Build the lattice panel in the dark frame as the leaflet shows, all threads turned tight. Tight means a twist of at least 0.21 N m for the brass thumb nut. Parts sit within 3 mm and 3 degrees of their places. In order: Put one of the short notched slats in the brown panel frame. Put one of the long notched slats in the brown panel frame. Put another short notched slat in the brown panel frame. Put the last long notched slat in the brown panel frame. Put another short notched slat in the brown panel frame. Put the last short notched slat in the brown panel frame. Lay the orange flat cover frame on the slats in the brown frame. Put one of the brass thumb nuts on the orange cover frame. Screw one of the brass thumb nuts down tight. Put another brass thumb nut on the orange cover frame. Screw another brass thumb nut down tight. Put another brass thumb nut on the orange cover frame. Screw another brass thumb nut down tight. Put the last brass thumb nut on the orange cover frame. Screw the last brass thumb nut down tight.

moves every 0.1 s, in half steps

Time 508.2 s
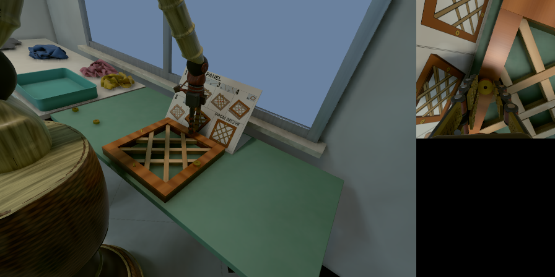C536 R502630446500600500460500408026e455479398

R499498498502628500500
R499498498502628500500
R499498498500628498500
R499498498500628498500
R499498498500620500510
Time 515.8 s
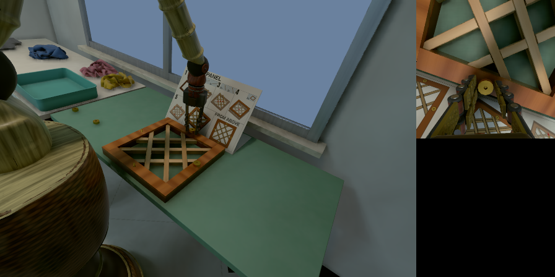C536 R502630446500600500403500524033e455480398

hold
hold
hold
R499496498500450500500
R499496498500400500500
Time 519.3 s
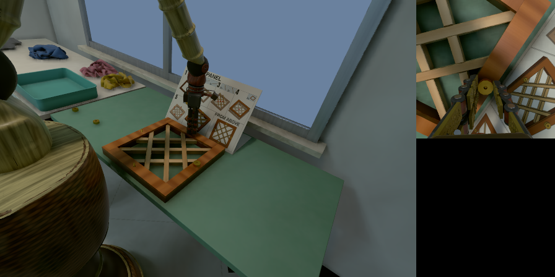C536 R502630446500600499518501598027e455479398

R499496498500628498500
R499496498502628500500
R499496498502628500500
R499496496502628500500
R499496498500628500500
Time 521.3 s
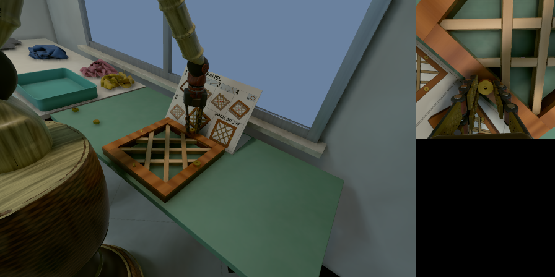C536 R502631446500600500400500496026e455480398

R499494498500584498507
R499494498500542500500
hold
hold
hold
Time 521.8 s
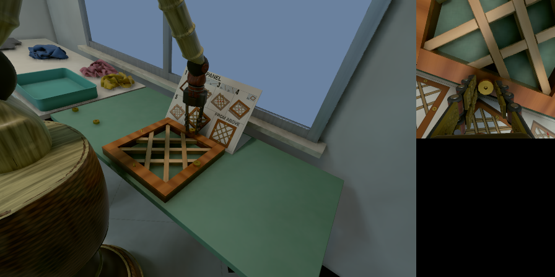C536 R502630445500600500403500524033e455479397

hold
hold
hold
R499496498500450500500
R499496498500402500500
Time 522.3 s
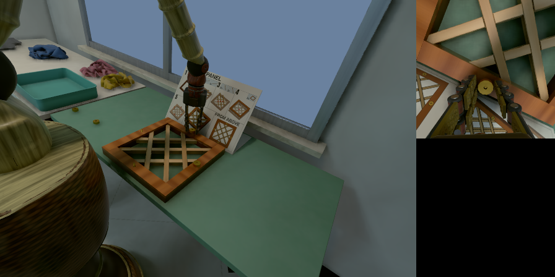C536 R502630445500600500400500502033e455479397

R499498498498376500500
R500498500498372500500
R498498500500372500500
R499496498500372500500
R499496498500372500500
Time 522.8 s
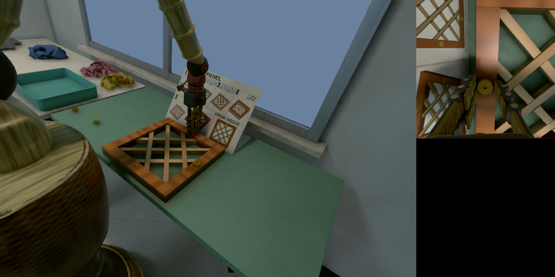C536 R502630445500600500454500411033e455479398

R500496498500372500500
R500496498500372500500
R499496498500372500500
R498496500500372500500
R498498500498372500500
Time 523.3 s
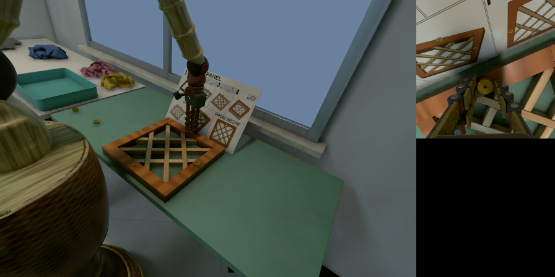C536 R502630445500600500560500420033e455479397

R500498500498374500500
R498496500500374500500
R499496498500372500500
R499496498500372500500
R499498498500372500500
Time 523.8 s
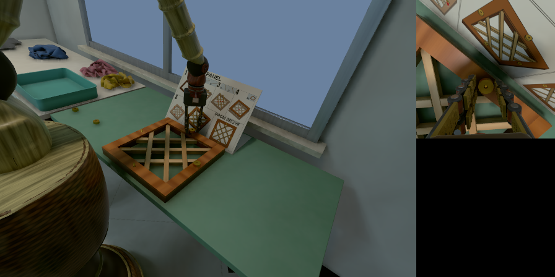C536 R502630445500600500598500519033e455479398

R500496500500372500500
R499496498498372500500
R498496500500372498500
R499498498500372500500
R500496498500372500500
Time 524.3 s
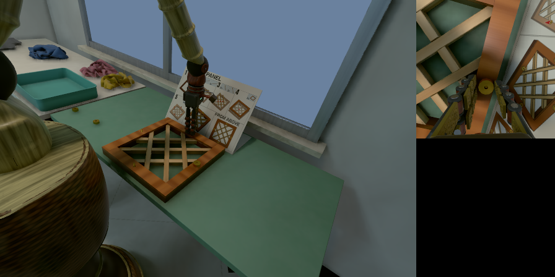C536 R502630445500600500525500597033e455479397

R500496498500374500500
R498496500500380500487
R498498500500416500500
R498496500500458500500
hold
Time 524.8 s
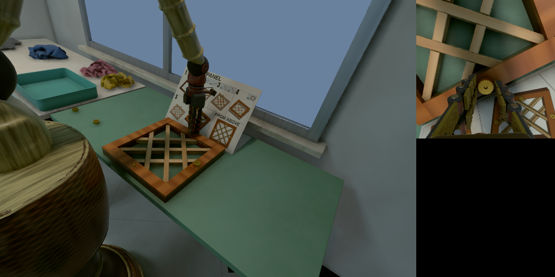C536 R502630446500600500454500589032e455480398

R499496498500506498500
R499498498500550498500
R499498496500596500500
R499498498500622500500
R499498496500628500500
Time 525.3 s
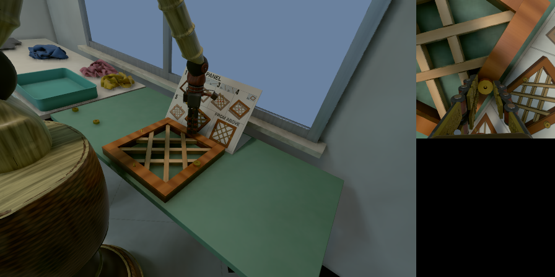C536 R502630446501600500518500598027e455479398

R499498496502628500490
R499498496502628500500
R499498496502628500500
R499498498500628500500
R499496498500628500500
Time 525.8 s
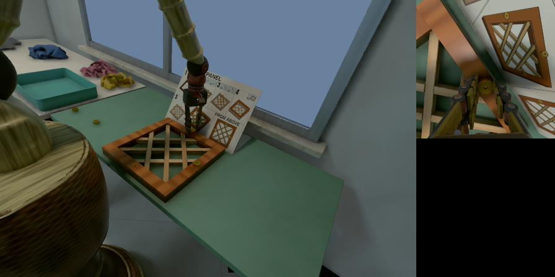C536 R502630446500600500597500526026e455479397

R499496498500628500500
R499496498502628500500
R499496498502628500500
R499496498502628500500
R499496498500628500500
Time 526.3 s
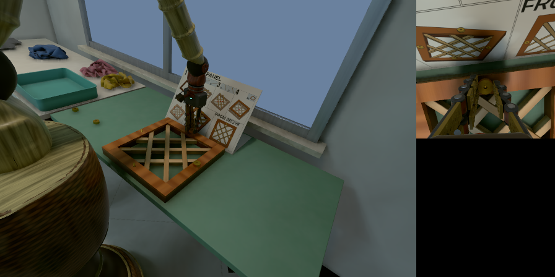C536 R502630446500600500565499424026e455479397

R499496498502628500500
R499496498502628500500
R499496498502628500500
R499496498500628500500
R499496498500628500500
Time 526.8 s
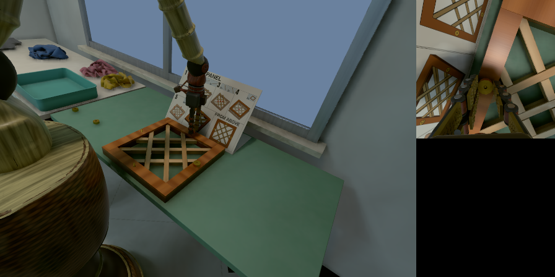C536 R502630446500600499460499408026e455480398

R499496498502628499500
R499496498502626499500
R499496498500626498500
R499496498500628500500
R500496498500622500510
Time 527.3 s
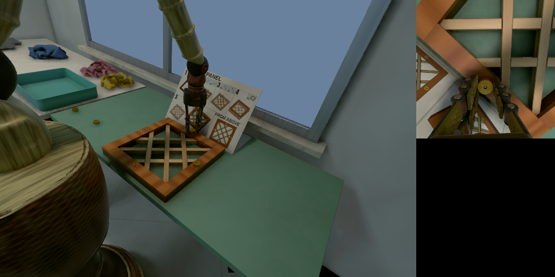C536 R502630446500600500400500496026e455480398

R500496498500584500507
R499496498500542500500
hold
hold
hold
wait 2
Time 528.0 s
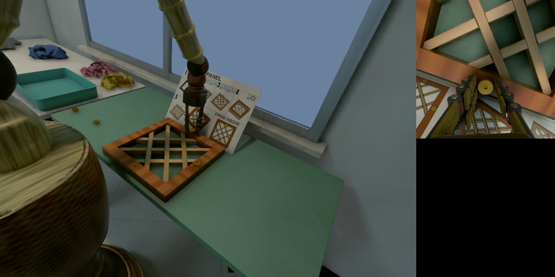C536 R502630446500600499403500524033e455480398

R500496498500450500500
R500496498500400500500
R499496498500376500500
R499496498500374500500
R499496498500372500500
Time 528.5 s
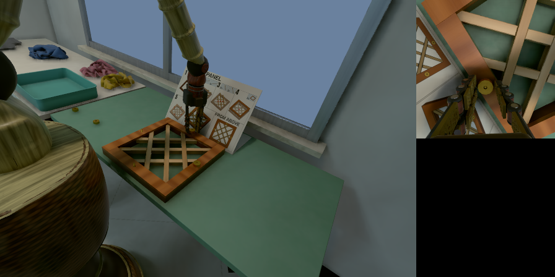C536 R502630445500600500414500450033e455480397

R498498500500372500500
R498498500500372500500
R499498498500372500500
R500496498500372500500
R499496498498372500500
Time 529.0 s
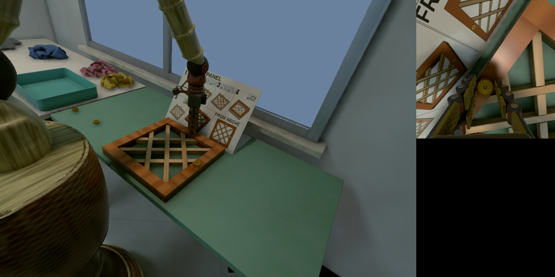C536 R502630445500600500508500400033e455479397

R498496500498372500500
R498498500500372500500
R500496498500372500500
R500496498500374500500
R499496498500374500500
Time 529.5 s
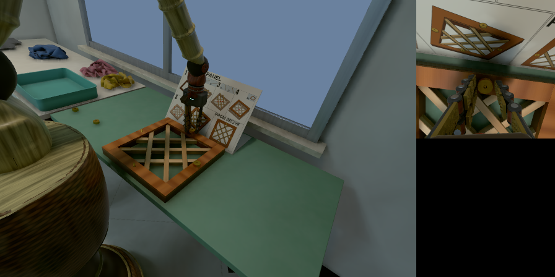C536 R502630445500600500593500464033e455479397

R498498500500378500500
R498498500498404500500
R498496500500436500500
R499496498500454500500
R499496498500458500500
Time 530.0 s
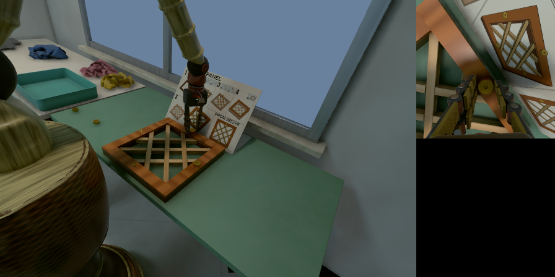C536 R502630446500600500592500538033e455480397

R499496498500458498500
R498496500500454498500
R499496498500426500500
R500498498500394500500
R500498498500376500500
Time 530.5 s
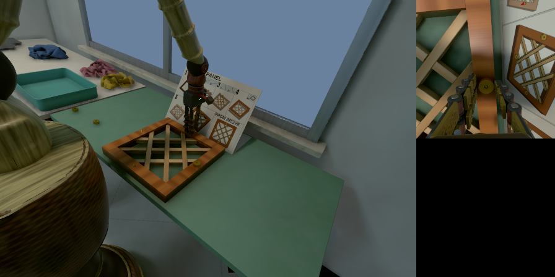C536 R502630445500600500555500583033e455479397

R498498500498380500483
R498496500498416500500
R498496500500458500500
hold
R499496498500506500500
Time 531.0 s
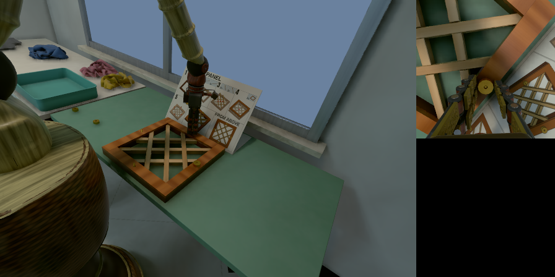C536 R502630446500600500497500600031e455479398

R499496498500548500500
R499496496500594500500
R499496496502622500500
R499496496502628500500
R499496498500628500500
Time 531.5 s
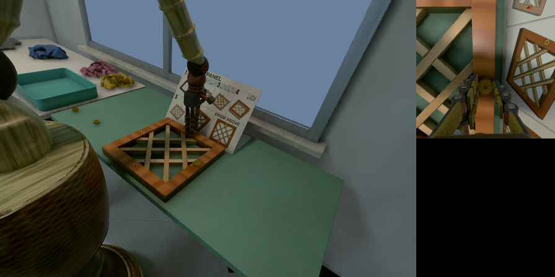C536 R502630446500600500567500574026e455479397

R499496498500626500500
R499496498500626500500
R499496498500626500500
R499496498500626500500
R499496498500626500500
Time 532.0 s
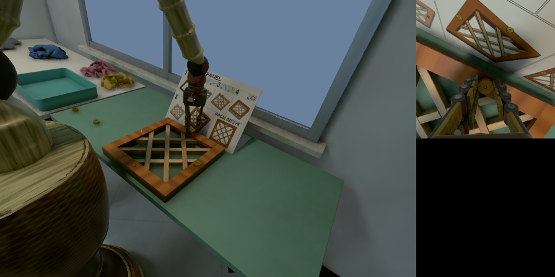C536 R502630446500600499596500473026e455480398

R499496498502626500500
R499496498502626499500
R499496498500626498500
R499496498500628500500
R499496498502628500500
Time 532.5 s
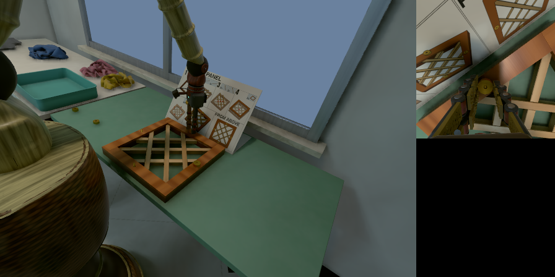C536 R502630446500600499519499402026e455480398

R499496498502624500500
R499496498502610500500
R499496498502592500500
R499496498500570500500
R499496498500552500500
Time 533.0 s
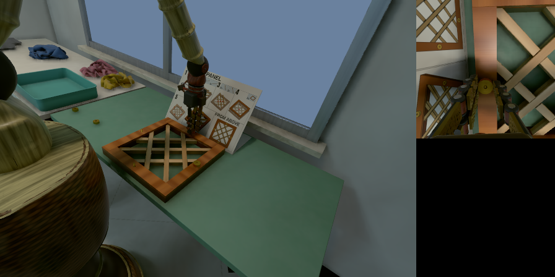C536 R502630446500600500436500423027e455480397

R499496498500530500500
hold
hold
hold
R499496498500540500500
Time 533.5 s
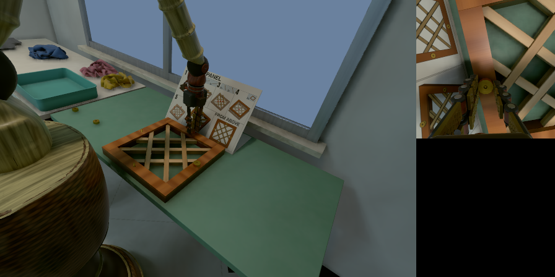C536 R502630446500600500426500432026e455479397

R499496498500580500500
R499496498500604500500
R499496498500484500500
hold
hold
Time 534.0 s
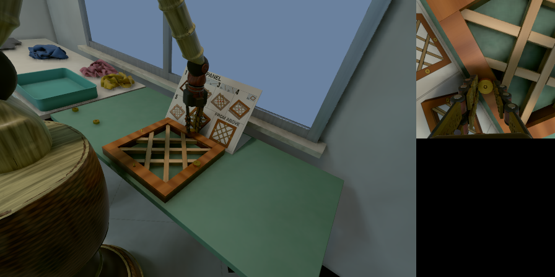C536 R502630445500600500413500450027e455479397

R498498500
hold
R498498500500500500510
hold
hold
hold
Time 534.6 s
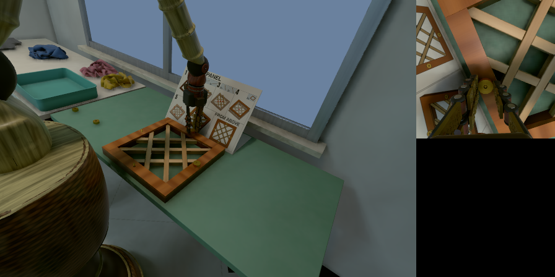C536 R502630446500600500415500447028e455480397

hold
hold
R499494498500500500505
R496484499
R493474502500496500500
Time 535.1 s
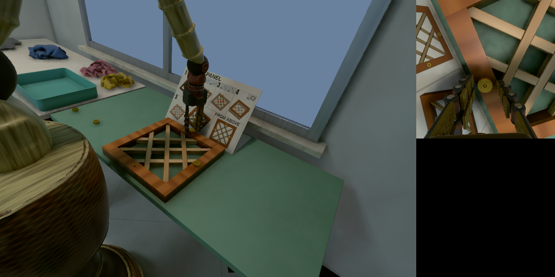C536 R502629446500600500415500447041e455479397

R478466513500482500500
R457466524500468500500
R432470543500448500500
R412480556500432500500
R399492565500422500500
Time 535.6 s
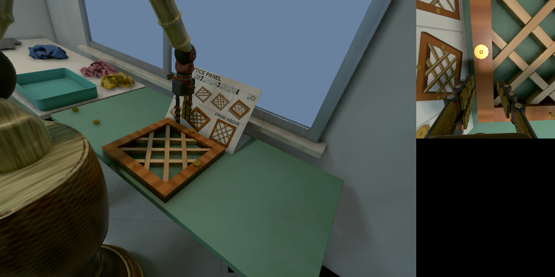C536 R487623455500600500444500417041e446474399

R395498566500418500500
R390502561500416500500
R388500552501416502500
R383500539501416502500
R379500530501416502500
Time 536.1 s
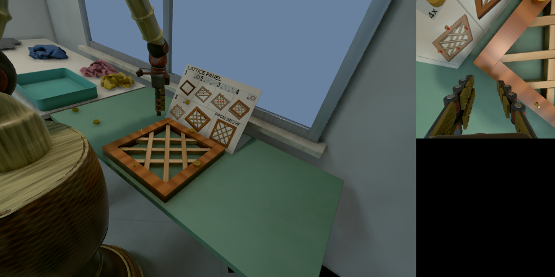C536 R458624469501600500514500401041e431473407

R375500520500416502500
R376500518500416500500
R375500514501416502500
R375500514501416502500
R375498514501416502500
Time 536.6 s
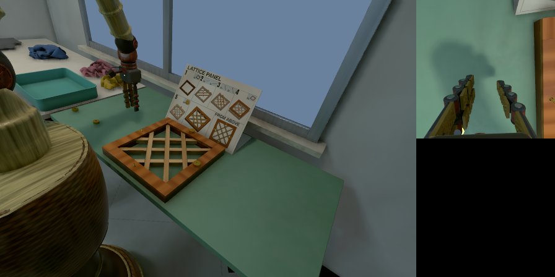C536 R426624474501600500578499437041e415472410

R373500514500416502500
R373502512500416502500
R375502514500416502500
R375500514500416502500
R375498514500416502500
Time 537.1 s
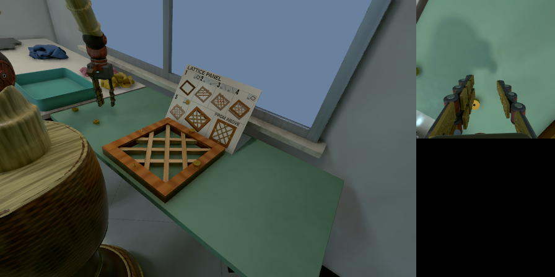C536 R394625478501600499600499506041e398473413

R375498514501416502500
R375500514501416502500
R375502514500416502500
R381504516500420502500
R398510512500432502500
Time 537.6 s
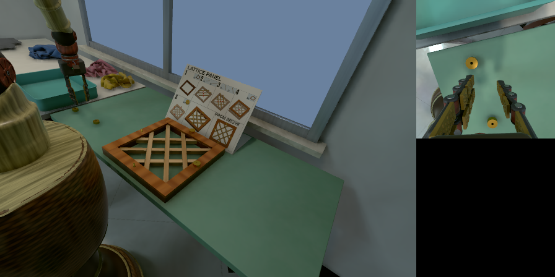C536 R363627482501600499570500571041e381476415

R421516509501448502500
R451516504501466502500
R475514502501482502500
R492506500
hold
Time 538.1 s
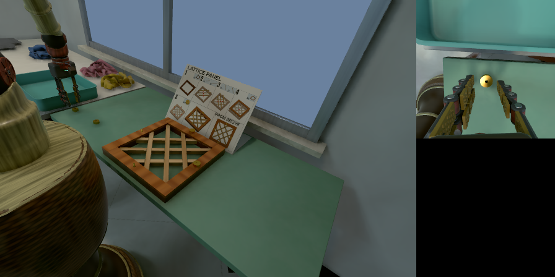C536 R353631483500600500553500585041e374481417

hold
hold
hold
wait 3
R505512497
R507528498
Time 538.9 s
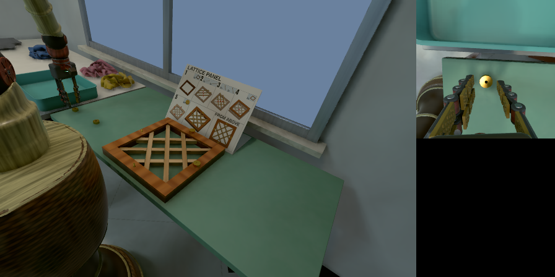C536 R354632483500600500554500584041e374481418

R507542498
R502540499500500500475
R501528496
R501510496
hold
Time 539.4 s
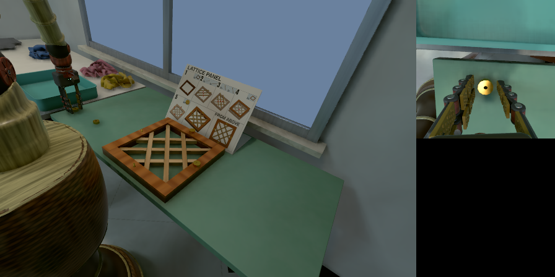C536 R354640483500600500554500584041e374487421

hold
R500496498
hold
hold
hold
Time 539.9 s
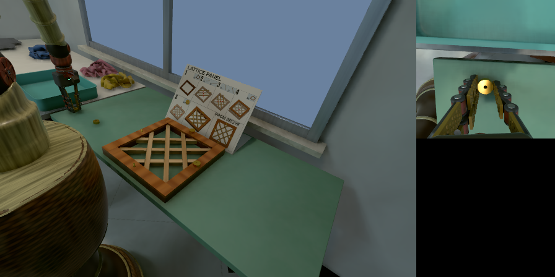C536 R354640483500600500554500584026e374487422

R500484498
R501468496500498500500
R508444494500496500500
R520432486500492500500
R543434476500482500500
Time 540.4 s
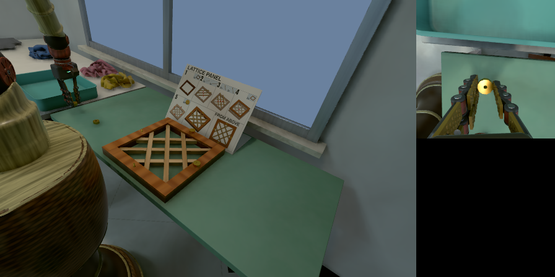C536 R357629482500600500550500587026e376480417

R567448463500472500500
R591468450500462500500
R605484444500456500500
R612494439499452498500
R614496440499450498500
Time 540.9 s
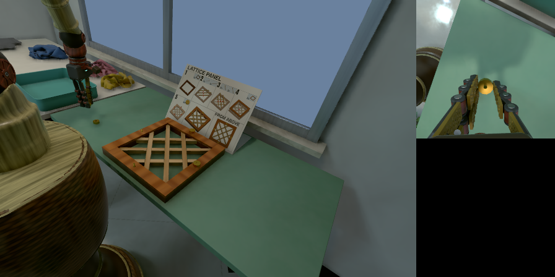C536 R381624469499600500516500599026e389470408

R614496438499450498500
R614496438500450498500
R614496438500450498500
R614494438499450498500
R616496438499452498500
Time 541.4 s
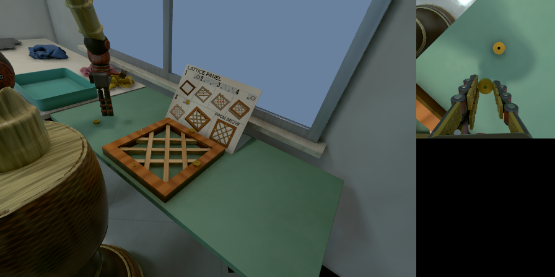C536 R410624454499600500472500596026e404465400

R616496438500452498500
R614496438500450498500
R612496439499450496500
R602496445499456496500
R588498452499464498500
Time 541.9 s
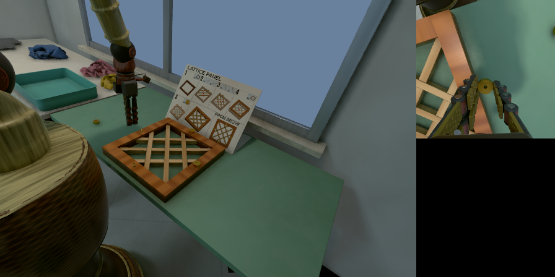C536 R438623440499600500436499577026e419462393

R564500467499474498500
R540500479499482498500
R519498490
hold
hold
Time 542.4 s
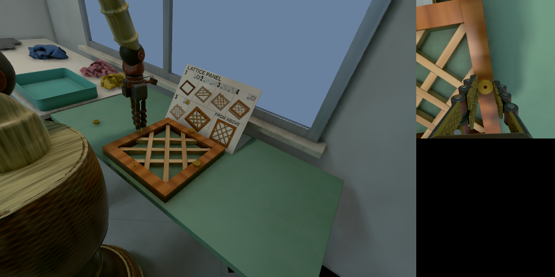C536 R445624436500600499428500570026e423462391

hold
R502498499
R506502501
R507504506
R507504506
